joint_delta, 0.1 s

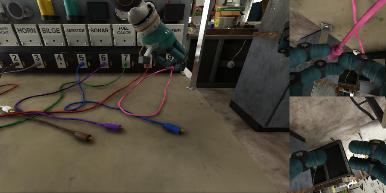R joints 30 56 10 133 44 -91 -33, 502 -344 132, 67 0 -74, 27 93 25, 26, tips 0 -22 129, 12 21 131, -12 21 131. L joints 121 37 -110 89 76 -20 -38, 597 -94 78, 38 -56 -74, 70 69 -16, 0, tips 0 9 129, 12 -16 132, -12 2 128. Torso joints 416. Base. Head 0 29. Camera 191 0 193, 88 0 -48, 0 -100 0

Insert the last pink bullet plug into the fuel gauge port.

R500500500500500500500499t500500500i500500500m500500500 L504545522546417439635500t500492495i500511495m500503498
